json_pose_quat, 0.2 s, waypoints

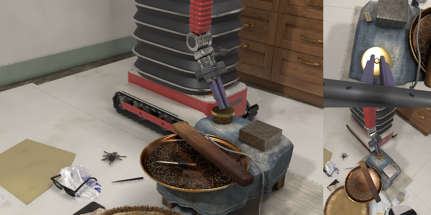R 450 -260 289, 52 -1 -86, -2 -100 -1, 14. Camera 1366 -1481 981, -65 63 -42, 69 72 0
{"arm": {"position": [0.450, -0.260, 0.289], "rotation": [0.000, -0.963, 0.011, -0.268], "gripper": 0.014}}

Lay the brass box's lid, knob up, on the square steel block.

{"arm": {"position": [0.451, -0.261, 0.303], "gripper": 0.000}}
